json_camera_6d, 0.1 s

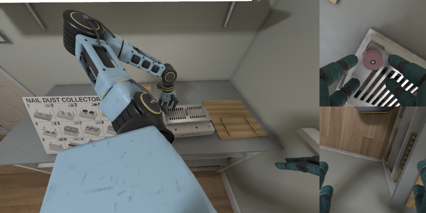R 349 193 234, 0 66 75, -30 -72 63, 112, tips 19 -66 131, 19 66 131, -19 66 131, -19 -66 131. L 47 10 626, 5 71 70, 81 -44 38, 38, tips 19 27 131, 19 -27 131, -19 -26 131, -19 26 131. Base. Head 72 49. Camera 578, 0 -66 -75
{"right": {"position": [0.349, 0.193, 0.234], "rotation": [-0.953, 0.228, -0.200, -0.304, -0.717, 0.628], "gripper": 0.112, "thumb": [0.019, -0.066, 0.131], "index": [0.019, 0.066, 0.131], "middle": [-0.019, 0.066, 0.131], "ring": [-0.019, -0.066, 0.131]}, "left": {"position": [0.047, 0.010, 0.626], "rotation": [-0.578, -0.552, 0.601, 0.815, -0.438, 0.380], "gripper": 0.038, "thumb": [0.019, 0.027, 0.131], "index": [0.019, -0.027, 0.131], "middle": [-0.019, -0.026, 0.131], "ring": [-0.019, 0.026, 0.131]}, "base": [0.000, 0.000, 0.000], "head": [1.262, 0.851]}

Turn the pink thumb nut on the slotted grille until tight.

{"right": {"position": [0.349, 0.193, 0.234], "rotation": [-0.953, 0.229, -0.200, -0.304, -0.716, 0.628], "gripper": 0.112, "thumb": [0.019, -0.066, 0.131], "index": [0.019, 0.066, 0.131], "middle": [-0.019, 0.066, 0.131], "ring": [-0.019, -0.066, 0.131]}, "left": {"position": [0.051, 0.007, 0.628], "rotation": [-0.784, -0.403, 0.472, 0.616, -0.593, 0.518], "gripper": 0.039, "thumb": [0.019, 0.027, 0.131], "index": [0.019, -0.027, 0.131], "middle": [-0.019, -0.026, 0.131], "ring": [-0.019, 0.027, 0.131]}, "base": [0.000, 0.000, 0.000], "head": [1.261, 0.851]}
